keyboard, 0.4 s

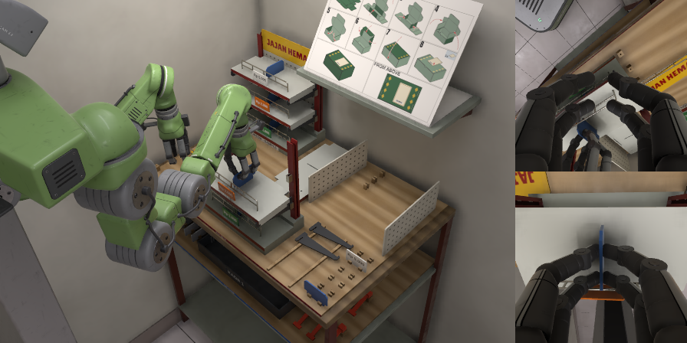R -107 1021 1223, 1 100 7, 69 5 -73, 0, tips 19 -5 146, 18 7 146, -18 6 145, -18 -6 146. L -278 962 1235, 6 100 6, -6 -6 100, 13, tips 19 14 146, 18 -15 147, -18 -15 146, -18 15 147. Base. Camera 2062, -4 64 77, 100 6 0

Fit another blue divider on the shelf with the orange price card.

R> a1 f8 w1 L> x1
